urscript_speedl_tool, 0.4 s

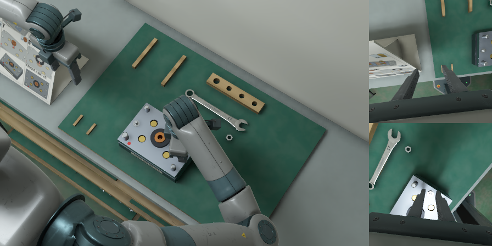R -42 1577 605, 0 100 0, -16 0 -99, 30. L -368 1484 809, -1 100 0, 82 1 -57, 68. Base. Camera 1658, -2 92 40, 100 3 0

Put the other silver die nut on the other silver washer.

speedl(in_tool([0.035, -0.029, -0.108, 0.01, 0.01, -0.70]), a=5) # right
rq_move(195) # right
speedl(in_tool([0.000, 0.000, 0.000, 0.00, 0.00, 0.00]), a=5) # left
rq_move(119) # left
set_base([0.000, 0.000, 0.000])
